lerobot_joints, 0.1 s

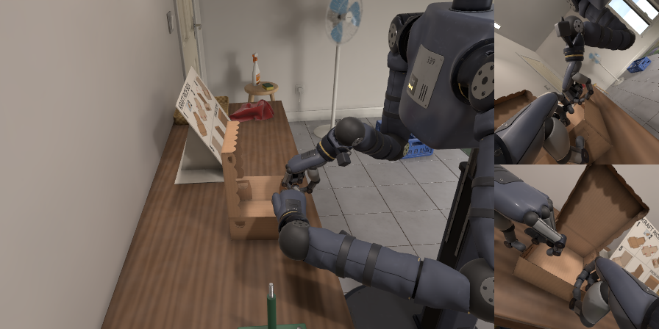R joints -1 0 -46 122 -34 -92 43, 395 -13 56, 11 -2 -99, 99 -13 11, 0, tips 18 38 106, 20 50 106, 6 45 63, -10 42 56, -22 42 51. L joints 14 40 -31 98 113 -61 -90, 422 89 64, 10 -60 -79, 11 80 -59, 29, tips 16 -16 107, 16 -78 107, 6 -43 75, -10 -40 66, -21 -39 60. Torso joints 740. Base. Camera 497 826 636, 3 -87 -50, -100 -1 -5
{"right_j1.pos": -0.8, "right_j2.pos": -0.4, "right_j3.pos": -46.4, "right_j4.pos": 122.4, "right_j5.pos": -34.5, "right_j6.pos": -92.2, "right_j7.pos": 42.7, "right_grip.pos": 0, "right_thumb_x.pos": 17.6, "right_thumb_y.pos": 37.9, "right_thumb_z.pos": 105.6, "right_index_x.pos": 19.7, "right_index_y.pos": 50.1, "right_index_z.pos": 106.2, "right_middle_x.pos": 6.4, "right_middle_y.pos": 44.9, "right_middle_z.pos": 62.7, "right_ring_x.pos": -10.0, "right_ring_y.pos": 42.5, "right_ring_z.pos": 56.0, "right_little_x.pos": -21.7, "right_little_y.pos": 41.7, "right_little_z.pos": 51.2, "left_j1.pos": 14.5, "left_j2.pos": 39.9, "left_j3.pos": -31.3, "left_j4.pos": 98.5, "left_j5.pos": 113.0, "left_j6.pos": -61.1, "left_j7.pos": -89.7, "left_grip.pos": 30, "left_thumb_x.pos": 16.2, "left_thumb_y.pos": -16.4, "left_thumb_z.pos": 106.7, "left_index_x.pos": 16.0, "left_index_y.pos": -77.5, "left_index_z.pos": 107.2, "left_middle_x.pos": 6.0, "left_middle_y.pos": -43.5, "left_middle_z.pos": 74.7, "left_ring_x.pos": -9.9, "left_ring_y.pos": -39.9, "left_ring_z.pos": 65.6, "left_little_x.pos": -21.4, "left_little_y.pos": -39.3, "left_little_z.pos": 60.0, "t1.pos": 740.0, "forward.pos": 0.0, "left.pos": 0.0, "turn_left.pos": 0.0}

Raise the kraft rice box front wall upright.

{"right_j1.pos": -0.9, "right_j2.pos": -0.3, "right_j3.pos": -46.4, "right_j4.pos": 122.2, "right_j5.pos": -34.4, "right_j6.pos": -92.0, "right_j7.pos": 42.8, "right_grip.pos": 0, "right_thumb_x.pos": 20.6, "right_thumb_y.pos": 56.4, "right_thumb_z.pos": 92.8, "right_index_x.pos": 23.6, "right_index_y.pos": 33.0, "right_index_z.pos": 92.2, "right_middle_x.pos": 6.3, "right_middle_y.pos": 45.5, "right_middle_z.pos": 62.9, "right_ring_x.pos": -10.1, "right_ring_y.pos": 42.6, "right_ring_z.pos": 55.9, "right_little_x.pos": -21.3, "right_little_y.pos": 41.7, "right_little_z.pos": 51.1, "left_j1.pos": 14.8, "left_j2.pos": 39.9, "left_j3.pos": -32.0, "left_j4.pos": 98.7, "left_j5.pos": 111.9, "left_j6.pos": -60.5, "left_j7.pos": -88.7, "left_grip.pos": 30, "left_thumb_x.pos": 15.9, "left_thumb_y.pos": -16.9, "left_thumb_z.pos": 106.9, "left_index_x.pos": 16.0, "left_index_y.pos": -77.3, "left_index_z.pos": 107.3, "left_middle_x.pos": 6.0, "left_middle_y.pos": -43.1, "left_middle_z.pos": 74.4, "left_ring_x.pos": -10.0, "left_ring_y.pos": -39.8, "left_ring_z.pos": 66.3, "left_little_x.pos": -20.8, "left_little_y.pos": -39.4, "left_little_z.pos": 59.7, "t1.pos": 739.9, "forward.pos": 0.0, "left.pos": 0.0, "turn_left.pos": 0.0}
